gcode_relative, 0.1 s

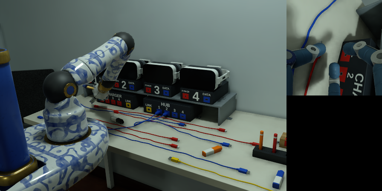R 589 399 64, 33 74 -58, 91 -8 41, 30, tips 0 -23 147, 20 12 147, -20 12 147. Base. Camera -520 -771 612, 75 57 -33, 58 -81 -6

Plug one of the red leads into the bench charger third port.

G91 G1 X3.2 Y-5.5 Z-0.8 A0.0 B-0.5 C3.1 S30.0
